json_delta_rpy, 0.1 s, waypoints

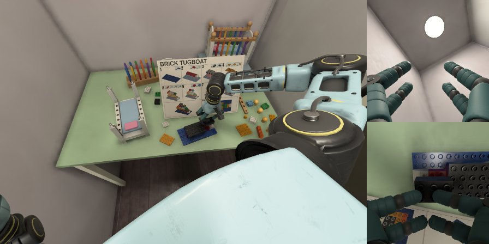R 366 -370 74, 0 -1 -100, 23 97 -1, 12, tips 19 -15 109, 19 14 109, -19 8 105, -19 -8 105. L 294 214 490, 14 -27 95, -2 -96 -27, 46, tips 19 31 131, 19 -32 131, -19 -31 131, -19 31 131. Base. Head -34 57. Camera 108 -40 659, 44 -31 -84, -57 -82 0

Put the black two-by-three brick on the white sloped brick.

{"right": {"position": {"x": 0.1, "y": 1.6, "z": -6.4}, "rotation": {"roll": 0.3, "pitch": -0.2, "yaw": 0.1}, "grip": 0.00, "thumb": {"thumb_x": 0.0, "thumb_y": 3.7, "thumb_z": -2.3}, "index": {"index_x": 0.0, "index_y": -6.8, "index_z": -4.1}, "middle": {"middle_x": 0.0, "middle_y": -1.5, "middle_z": -0.3}, "ring": {"ring_x": 0.0, "ring_y": 1.5, "ring_z": -0.3}}, "left": {"position": {"x": -0.9, "y": 0.4, "z": 0.1}, "grip": 0.42, "thumb": {"thumb_x": 0.0, "thumb_y": 0.9, "thumb_z": -0.8}, "index": {"index_x": 0.0, "index_y": -0.3, "index_z": 0.0}, "middle": {"middle_x": 0.0, "middle_y": -0.3, "middle_z": 0.0}, "ring": {"ring_x": 0.0, "ring_y": -0.1, "ring_z": 0.1}}, "base": {"forward": 0.2, "left": -0.1, "turn_left": 0.0}, "head": {"pan": 0.5, "tilt": 0.1}}
